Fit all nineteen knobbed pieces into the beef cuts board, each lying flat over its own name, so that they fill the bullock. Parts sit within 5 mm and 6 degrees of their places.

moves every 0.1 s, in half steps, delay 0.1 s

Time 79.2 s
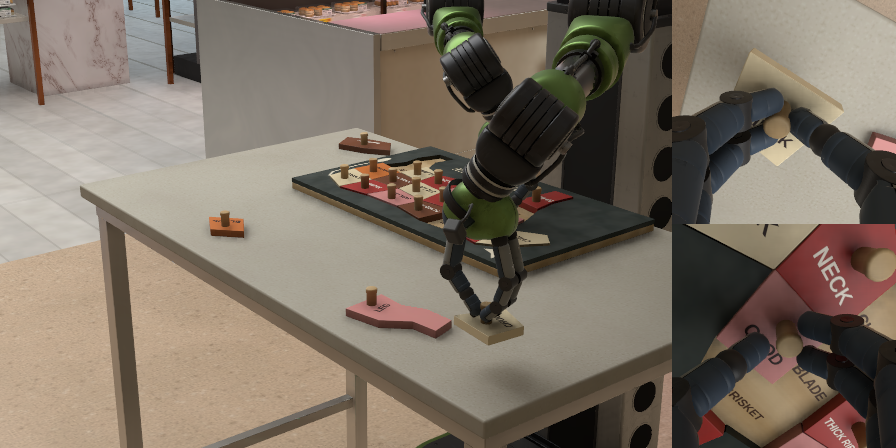C520 R562639664491600499401491486018t500482646i512518647m488516646e552574748 L542629549506600494418508556002t500510645i512491647m488491647e591557618

R469460504498492510500 L497490610500494500500i500505498
R428478509494484518500 L497496651500492500500
R389490515493476525500 L499498675500490500500
R354498519491468530500 L499498685502490499500
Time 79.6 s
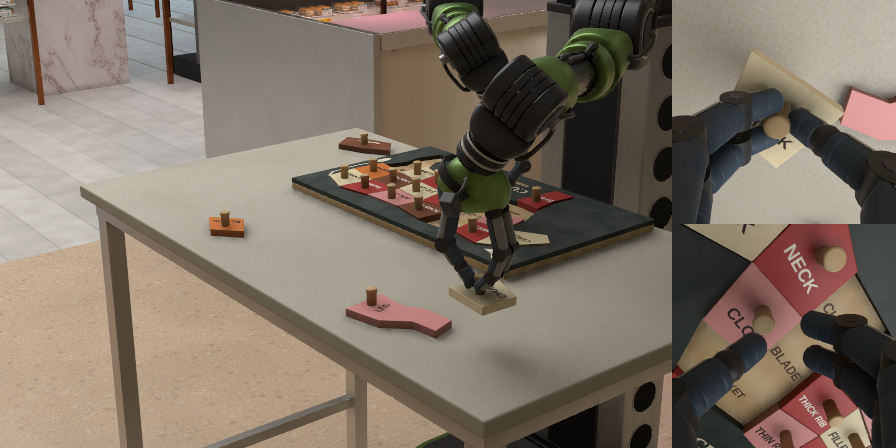C520 R557631664486599497403486481020t500481646i512518647m488519646e552574749 L542627565507600495416508554002t500510645i512491647m488491647e596566634

R336498518490464533500 L499498685502488499500
R325500518490462528500 L498498684500488500500
R322500517492462521500 L498500684500488500500
R321500518494460516500 L498500684500490500500
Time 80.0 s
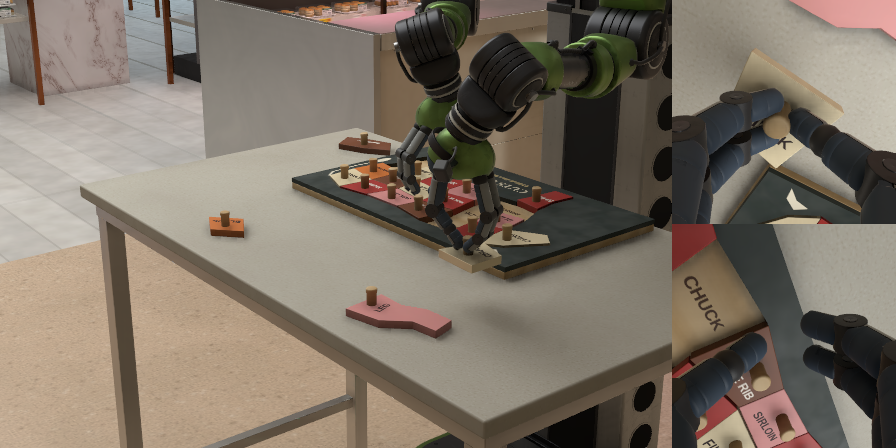C520 R529631666471595487412468464020t500481646i512518647m488519646e551575751 L541627598508600495413509548002t500510645i512491647m488491647e608574658

R321498518495460513500 L498498684502490499500
R319498519498460510500 L498498684503490501500
R318498517498462505500 L500500683503490501500
R318498517503462501500 L499502676503490501500
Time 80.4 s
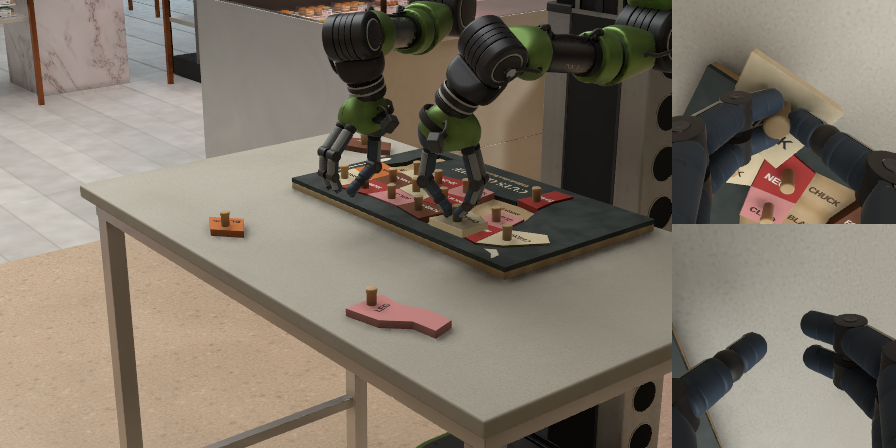C520 R497631669469592476426461445020t500481646i512518647m488519646e546574747 L541627631508600495410510542002t500510645i512491647m488491647e624574673

R322500515507462497500 L498506664503490501500
R336506514512464493500 L499522629501492502500
R361516510517470488500 L498540588
R405520506525480483500 L500542546
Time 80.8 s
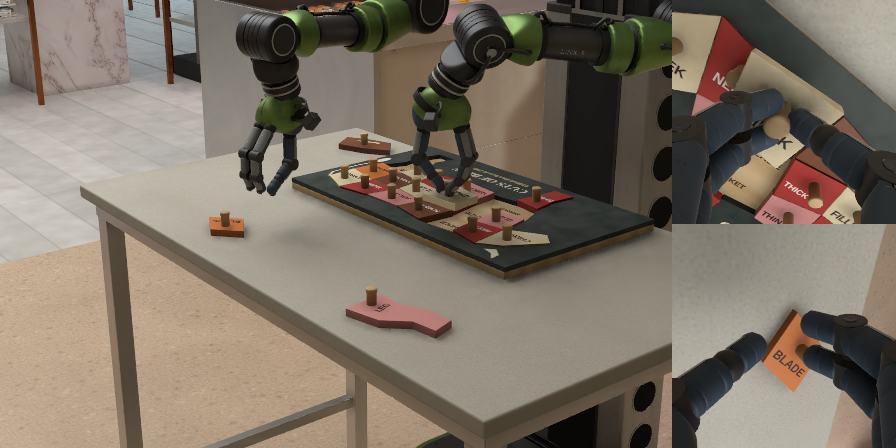C520 R466632672477593472440464429020t500481646i512518647m488519646e529569736 L541628659508600496407509537002t500510645i512491647m488491647e637572673

R446520501532490478500 L500532520503498501500
R478516499535496476500 L502522506
R494508501526498485500
R501500502
